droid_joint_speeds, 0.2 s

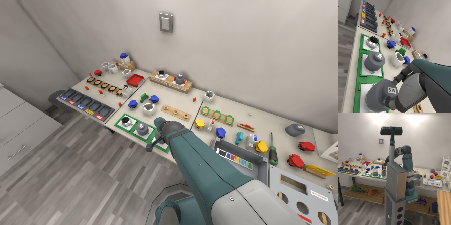R joints -98 7 121 15 0, -25 490 110, 0 0 -100, -14 99 0, 18, tips 15 23 124, 15 68 126, 7 44 63. Torso joints 492. Base. Head 76 55. Camera -43 243 633, 14 56 -82, 97 -24 0

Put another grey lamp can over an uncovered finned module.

[0.01, 0.16, 0.09, -0.24, -0.01, 0.97, 0.000, 0.000, 0.000, 0.000, 0.000, 0.000, 0.000, 0.000, 0.000, 0.000, 0.000, 0.000, 0.00, 0.00, 0.00]
